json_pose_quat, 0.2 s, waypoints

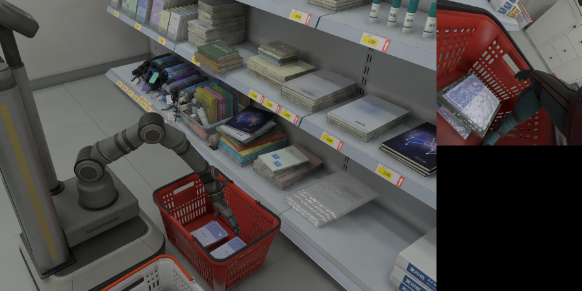R 436 -301 231, -7 -2 -100, 1 -100 1, 81, tips 12 -26 93, 17 105 94, 3 108 93. Base. Camera -277 -1179 1378, 51 66 -56, 79 -61 0
{"arm": {"position": [0.436, -0.301, 0.231], "rotation": [0.008, 0.999, 0.007, -0.036], "gripper": 0.081, "thumb": [0.012, -0.026, 0.093], "index": [0.017, 0.105, 0.094], "middle": [0.003, 0.108, 0.093]}, "base": [0.000, 0.000, 0.000]}

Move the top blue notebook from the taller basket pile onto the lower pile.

{"arm": {"position": [0.445, -0.319, 0.171], "rotation": [0.017, 0.999, 0.006, -0.032], "thumb": [0.012, -0.028, 0.092], "index": [0.017, 0.107, 0.093], "middle": [0.003, 0.107, 0.093]}}
